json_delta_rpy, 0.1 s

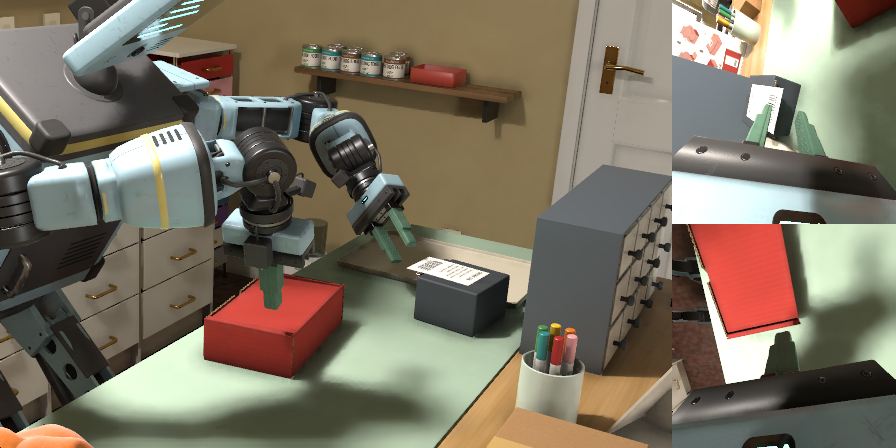R 590 -119 121, -4 23 -97, 98 21 1, 0. L 588 263 91, 75 -39 -54, -58 3 -82, 34. Base. Camera 1267 -1124 622, -48 82 -31, 85 52 6

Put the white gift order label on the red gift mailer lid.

{"left": {"position": {"x": 13.9, "y": 0.0, "z": -4.0}}}
